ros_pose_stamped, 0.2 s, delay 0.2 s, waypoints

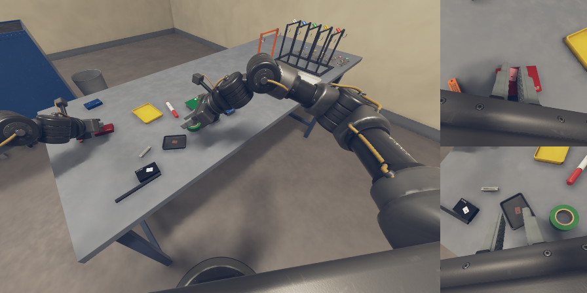R 575 44 120, 25 73 -63, 95 -32 0, 29. L 707 417 34, 79 1 -61, 1 -100 0, 14. Camera 127 -10 488, 65 -9 -75, -14 -99 0
right_pose: {position: {x: 0.5755, y: 0.0439, z: 0.1200}, orientation: {x: -0.736, y: -0.526, z: -0.346, w: 0.251}}
right_gripper: {position: 0.0285}
left_pose: {position: {x: 0.7068, y: 0.4174, z: 0.0344}, orientation: {x: -0.898, y: -0.003, z: -0.440, w: 0.003}}
left_gripper: {position: 0.0137}

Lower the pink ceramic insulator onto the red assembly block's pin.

right_pose: {position: {x: 0.5758, y: 0.0434, z: 0.1199}, orientation: {x: -0.731, y: -0.532, z: -0.346, w: 0.251}}
left_pose: {position: {x: 0.7068, y: 0.4174, z: 0.0304}, orientation: {x: -0.899, y: -0.009, z: -0.438, w: 0.002}}
left_gripper: {position: 0.0125}
